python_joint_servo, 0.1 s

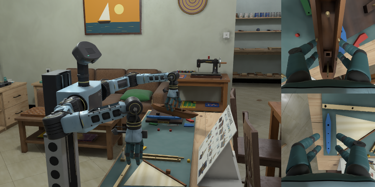R joints 105 80 -92 101 96 -102 -70, 433 -413 161, 0 1 -100, -3 100 1, 39, tips 19 -28 131, 19 27 131, -19 28 131, -19 -27 131. L joints 98 67 -90 81 -88 97 69, 503 436 133, 0 0 -100, 56 83 0, 48, tips 19 31 130, 19 -33 131, -19 -33 131, -19 32 131. Torso joints 608. Base. Camera 694 -1475 687, -21 95 -23, 98 21 -2
right.servo_j([1.836, 1.390, -1.606, 1.768, 1.668, -1.777, -1.214])
right.gripper.move(0.039)
right.move_thumb(0.019, -0.028, 0.131)
right.move_index(0.019, 0.027, 0.131)
right.move_middle(-0.019, 0.028, 0.131)
right.move_ring(-0.019, -0.027, 0.131)
left.servo_j([1.707, 1.176, -1.572, 1.405, -1.536, 1.698, 1.203])
left.gripper.move(0.048)
left.move_thumb(0.019, 0.031, 0.130)
left.move_index(0.019, -0.033, 0.131)
left.move_middle(-0.019, -0.033, 0.131)
left.move_ring(-0.019, 0.032, 0.131)
torso.move(0.608)
base.move(0.000, 0.000, 0.000)

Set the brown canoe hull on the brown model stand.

right.servo_j([1.836, 1.390, -1.607, 1.769, 1.667, -1.776, -1.214])
right.move_thumb(0.019, -0.027, 0.131)
right.move_index(0.019, 0.028, 0.131)
right.move_ring(-0.019, -0.028, 0.131)
left.servo_j([1.718, 1.312, -1.558, 1.336, -1.568, 1.735, 1.318])
left.gripper.move(0.033)
left.move_thumb(0.019, 0.005, 0.122)
left.move_index(0.019, 0.008, 0.115)
left.move_middle(-0.019, 0.008, 0.114)
left.move_ring(-0.019, -0.008, 0.114)
